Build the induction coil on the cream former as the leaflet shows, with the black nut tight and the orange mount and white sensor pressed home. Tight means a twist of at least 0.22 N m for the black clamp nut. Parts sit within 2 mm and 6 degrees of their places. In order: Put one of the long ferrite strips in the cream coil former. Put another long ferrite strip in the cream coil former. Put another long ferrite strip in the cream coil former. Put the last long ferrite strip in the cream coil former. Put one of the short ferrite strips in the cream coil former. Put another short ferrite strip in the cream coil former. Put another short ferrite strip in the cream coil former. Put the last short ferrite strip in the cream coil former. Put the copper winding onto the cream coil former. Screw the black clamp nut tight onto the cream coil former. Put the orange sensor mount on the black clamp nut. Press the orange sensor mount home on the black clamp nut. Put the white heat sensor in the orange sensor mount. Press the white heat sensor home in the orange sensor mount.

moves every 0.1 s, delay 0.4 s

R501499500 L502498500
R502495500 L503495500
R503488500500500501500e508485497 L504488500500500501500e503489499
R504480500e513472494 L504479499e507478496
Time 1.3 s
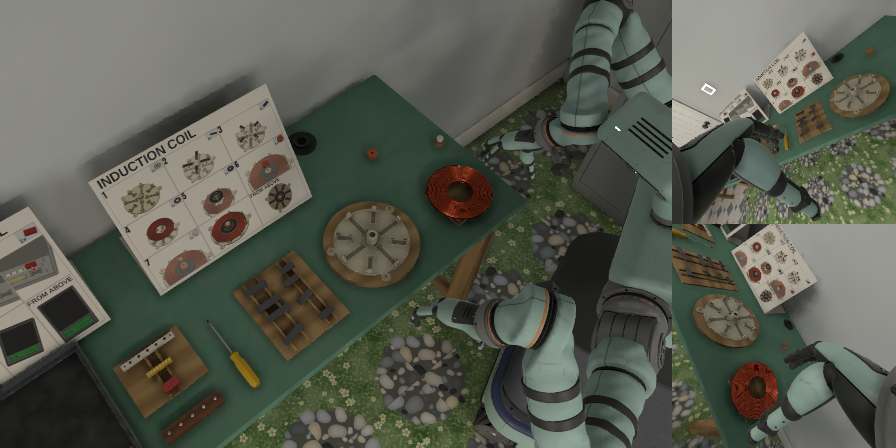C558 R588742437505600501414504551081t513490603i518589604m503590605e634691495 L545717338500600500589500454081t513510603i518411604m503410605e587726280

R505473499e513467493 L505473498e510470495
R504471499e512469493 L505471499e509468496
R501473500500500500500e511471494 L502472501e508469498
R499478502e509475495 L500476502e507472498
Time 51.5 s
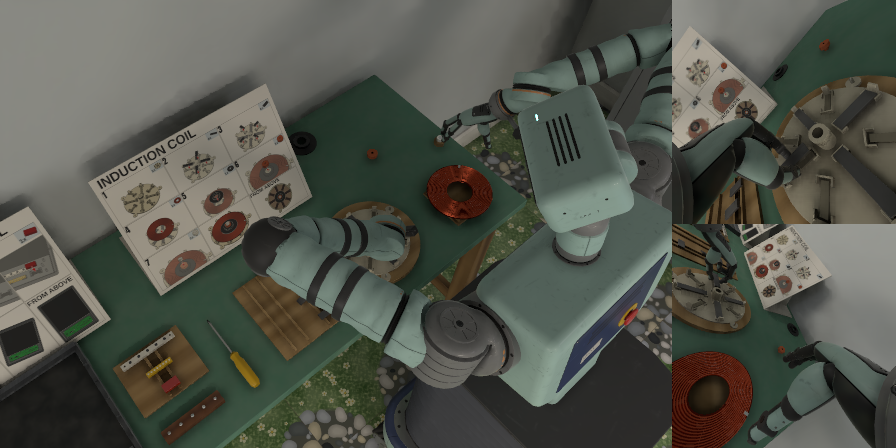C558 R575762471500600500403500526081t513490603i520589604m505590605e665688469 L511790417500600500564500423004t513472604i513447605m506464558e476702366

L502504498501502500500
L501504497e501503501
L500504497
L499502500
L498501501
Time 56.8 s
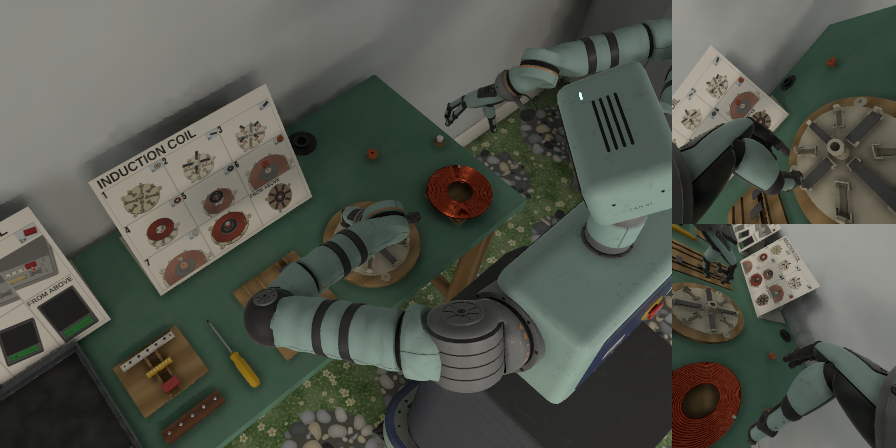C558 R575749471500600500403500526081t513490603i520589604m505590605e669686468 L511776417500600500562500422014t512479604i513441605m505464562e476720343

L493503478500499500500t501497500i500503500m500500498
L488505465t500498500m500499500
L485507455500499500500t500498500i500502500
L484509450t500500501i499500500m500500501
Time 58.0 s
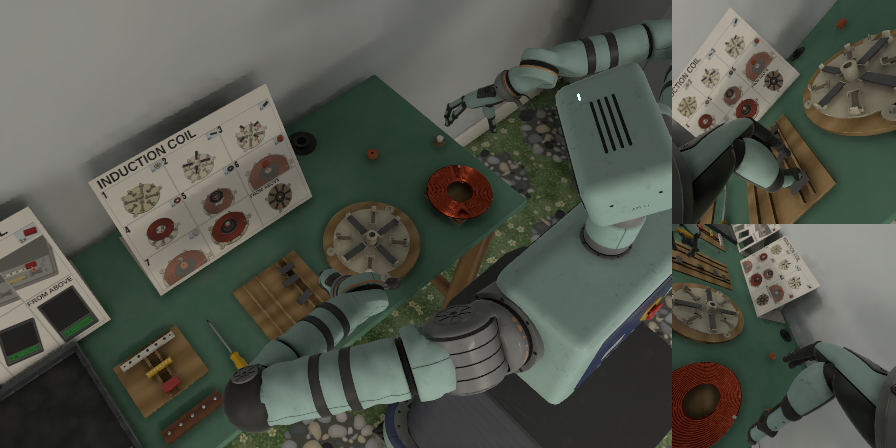C558 R575748471500600500403500526081t513490603i520589604m505590605e669685468 L499785381500600501564500423009t513475604i513444605m505464561e473713306

hold
hold
hold
hold
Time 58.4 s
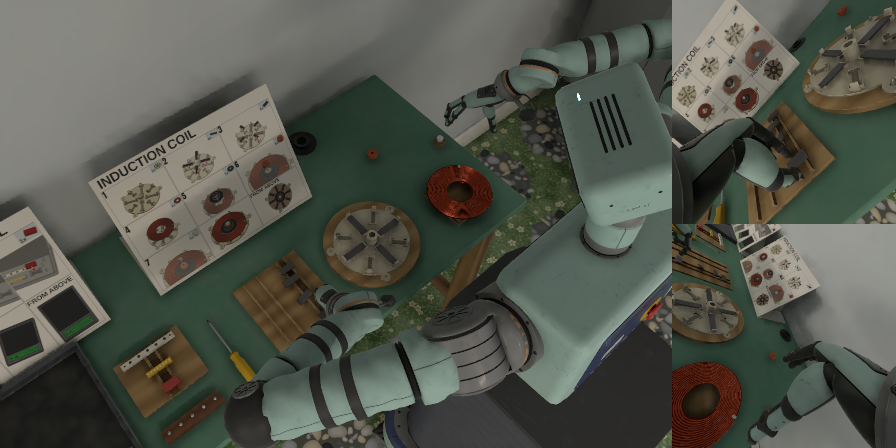C558 R575748471500600500403500526081t513490603i520589604m505590605e669685468 L498789378500600501565500424010t513477604i513444605m506464562e474713305

hold
L501499500
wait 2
L497504504500501500500
L493510508500502500500
L494511506500502500500
L498510502
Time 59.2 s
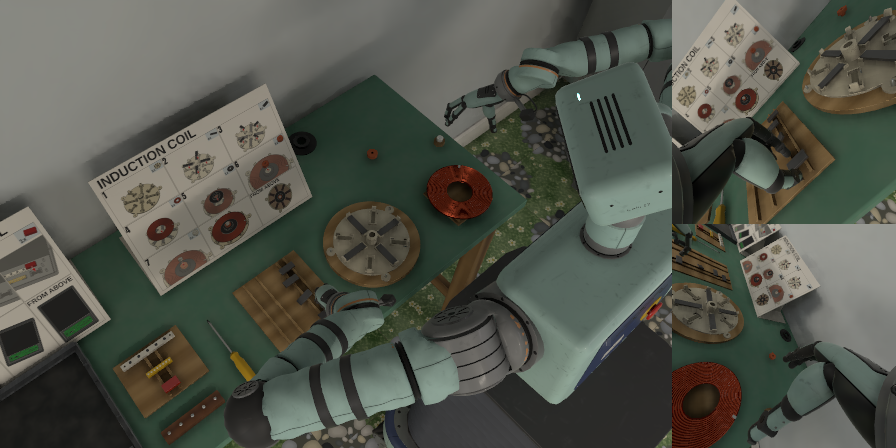C558 R575748471500600500403500526081t513490603i520589604m505590605e669685468 L498789378500600500565500424011t513477604i513444605m506464562e474713305

L499506500
hold
hold
Lt500498500i500502500
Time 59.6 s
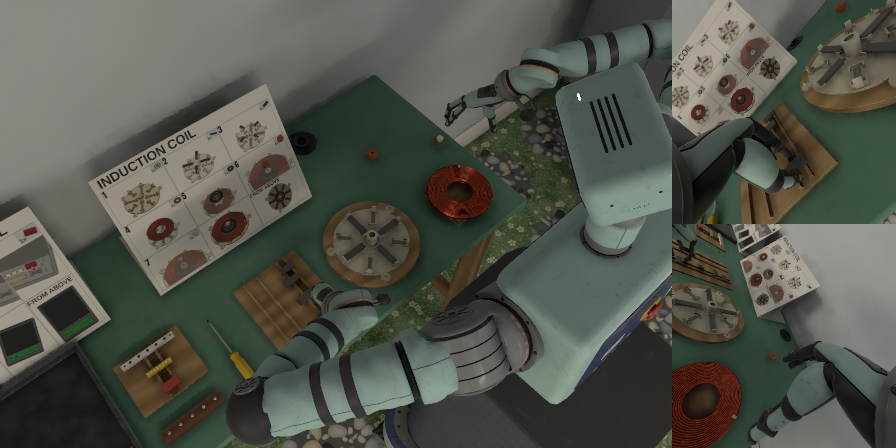C558 R575748471500600500403500526081t513490603i520589604m505590605e669685468 L496793381500600500563500422011t513477604i513444605m506464562e474715306

Lt500495500i500504500
Li500504500
Lt500500501i500501500
Lt500497499i500504499m500500499
Lm500500498
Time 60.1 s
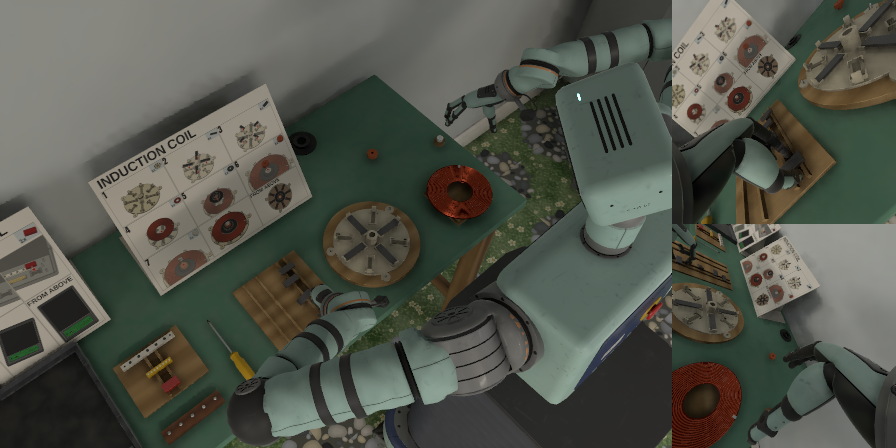C558 R575748471500600500403500526081t513490603i520589604m505590605e669685468 L496794381500600500563500422010t513476604i513445605m506464562e474716307

Lt500496499i500504499m500500497
Lm500500497
L501496500
L501487500m500500498
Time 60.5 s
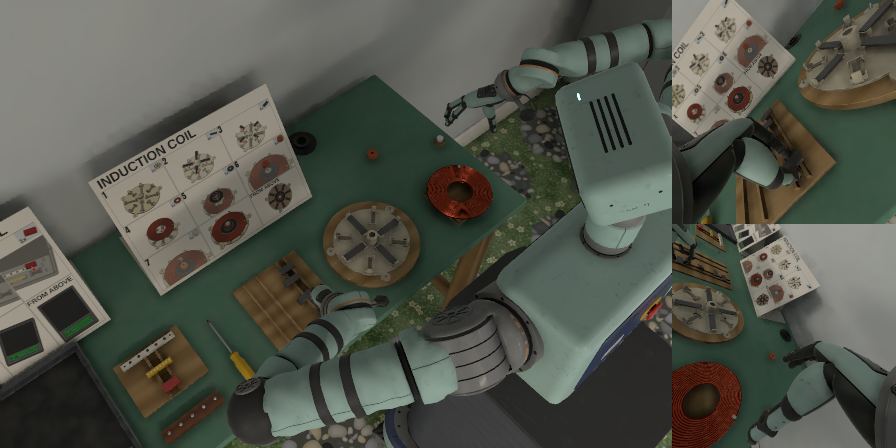C558 R575748471500600500403500526081t513490603i520589604m505590605e669685468 L496794381500600500563500422006t513474604i513448605m506464562e474716307

L502478503500499500500
L507476515499494500500e496498519
L514479528499490500500e498511536
L518486539500486500500e503524549
